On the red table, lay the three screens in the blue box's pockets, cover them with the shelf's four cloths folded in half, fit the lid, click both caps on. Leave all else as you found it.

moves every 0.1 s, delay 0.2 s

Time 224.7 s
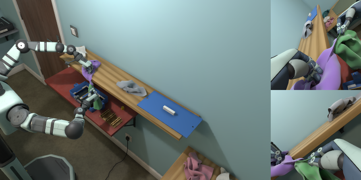C543 R430755518474500596596499526000t514540604i519546607m502540606r490538603e428724411 L420747554514599497406514531000t510439595i517461600m505470599r491467599e322691551

hold
Lt503495496r499498501
Li498504499
Lm499499502
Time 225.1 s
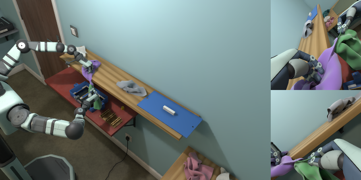C543 R430755518473500596596499527000t514540604i519546607m503540606r490538603e428724411 L421747554514599497406514531000t513436593i519464599m505471598r491468599e322691551

hold
hold
Lr500498501
hold
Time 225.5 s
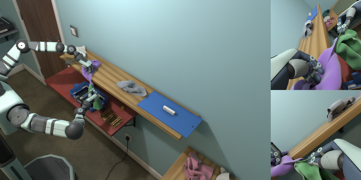C543 R430755518473500596596499527000t514540604i519546607m503540606r490538603e428724411 L420747554513599497406514531000t513436592i518463600m504470599r491468599e322691551

hold
hold
hold
hold
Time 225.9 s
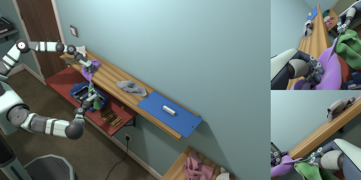C543 R430755518473500596596499527000t514540604i519546607m503540606r490538603e428724411 L420747554513599497406514531000t513436593i519463600m504470599r491467599e322691551

Lr499498501
hold
hold
Lr500499501
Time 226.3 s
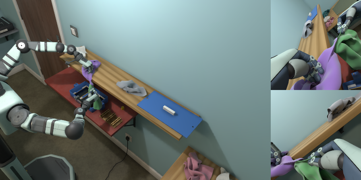C543 R430755518474500596596499526000t514540604i519546607m503540606r490538603e428724411 L420747554513599497406514531000t513436593i519463600m504470599r491467599e322691551

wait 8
R502501497
R503501496
R503501495
R503502494
R504502494 Li498505498
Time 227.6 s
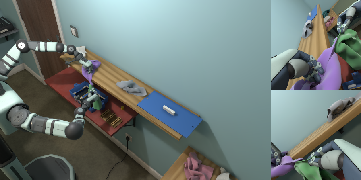C543 R430755518473500596596499527000t514540604i519546607m503540606r490538603e428724411 L420747554514599497406514531000t513436593i519463600m504470599r491467599e322691551

R505502493
R505502492 Li498506498
R505502492
R506503491
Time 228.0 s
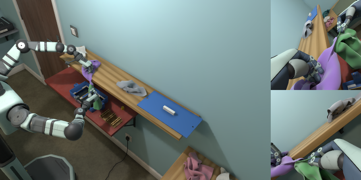C543 R430755517473500596596499527000t514540604i519546607m503540606r490538603e428724409 L420747554514599496406514531000t513436592i518462600m504470599r491467599e322691551

R506503491
R507503490
R507503490 Li499508497
R507503489
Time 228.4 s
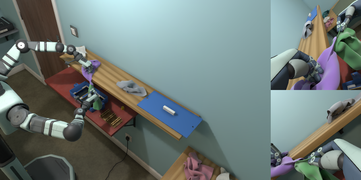C543 R430754516473500596596499527000t514541604i519546607m503540606r490538603e427724408 L420747554514599496406514532000t512436592i517462600m504470599r491467599e322691551

R508504489
R508504489
R508504489
R508504489
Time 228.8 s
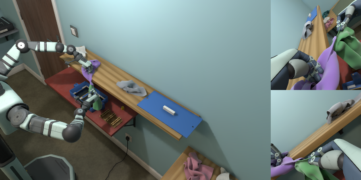C543 R430754516473500596596499527000t515541604i519547607m503539606r490538603e427724407 L420747553514599496406514532000t512436592i518461601m504470599r491467599e322691551

R507503491
Ri495473487
hold
hold
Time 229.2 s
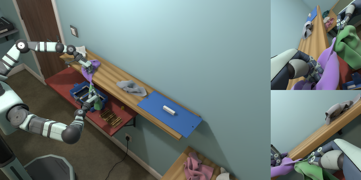C543 R431754514473499596596499527000t515541604i520547607m503536604r490538603e426724405 L420747553514599496406514532000t512436592i518461601m504470599r491467599e322691551

hold
hold
hold
hold
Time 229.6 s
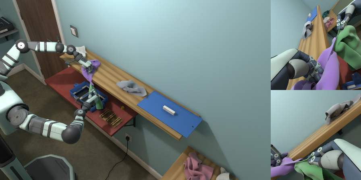C543 R431754514473499596596499527000t515541604i520547607m503536604r490538603e426724405 L420747553514599496406514532000t512436592i518461601m504470599r491467599e322691551

hold
hold
hold
hold
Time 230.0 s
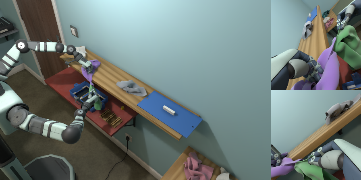C543 R431754514472499596596499528000t515541604i520547607m503536604r490538603e426724405 L420747553514599496406514532000t512436592i518461601m504470599r491467599e322691551

hold
hold
hold
hold
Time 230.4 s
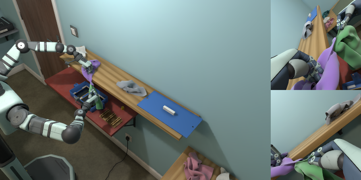C543 R431754514472499596596499528000t515541604i520547607m503536604r490538603e426724405 L420747553514599496406514532000t512436592i518461601m504470599r491467599e322691551

hold
hold
hold
hold
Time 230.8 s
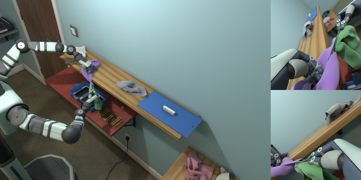C543 R431754514472499596596499528000t515541604i520547607m503536604r490538603e426724405 L420747553514599496406514532000t512436592i518461601m504470599r491467599e322691551

hold
hold
hold
hold
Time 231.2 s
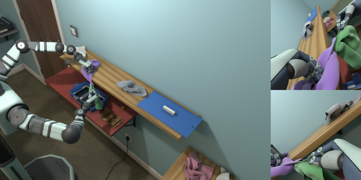C543 R431754514472499596596499528000t515541604i520547607m503536604r490538603e426724405 L420747553514599496406514532000t512436592i518461601m504470599r491467599e322691551

hold
hold
hold
R507504493
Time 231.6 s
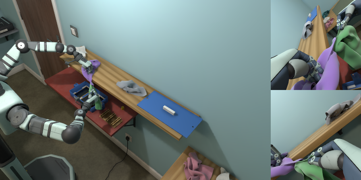C543 R431754514472499596596499528000t515541604i520547607m503536604r490538603e426724405 L420747553514599496406514532000t512436592i518461601m504470599r491467599e322691551

R507504491
R507504490
R508505490
R508505489
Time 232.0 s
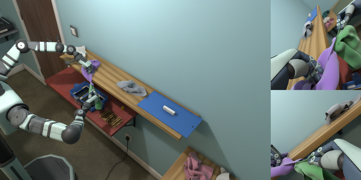C543 R431754514472499596596499528000t515541604i520547607m503536604r490538603e426724405 L420747553514599496406514532000t512436592i518461601m504470599r491467599e322691551

R509505488
R509505488
R509506488 Lt504496497
R508507488
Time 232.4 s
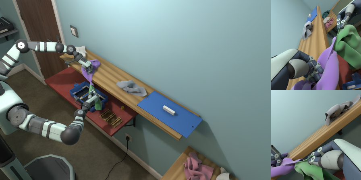C543 R431753513472499596596499528000t515541604i520547607m503536604r490538603e426724403 L420747553514599496406514532000t512436592i518461601m504470600r491467599e322691550

R509506488
R509506488
R510506487
R510506486
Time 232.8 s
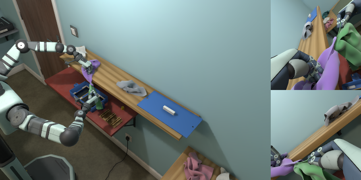C543 R431753512472499596596499528000t515541604i520548607m503536604r490538603e425725402 L420747553514599495406515532000t512435592i518460601m504470600r491467599e322691550

R510506486
R510506487
R510506487
Lm500501500
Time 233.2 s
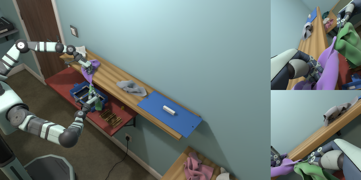C543 R431753511472499596596499528000t515541604i520548607m503536604r490538603e424725400 L420746552514599495406515532000t512435592i518459602m504469600r491466600e322691550

hold
hold
hold
hold
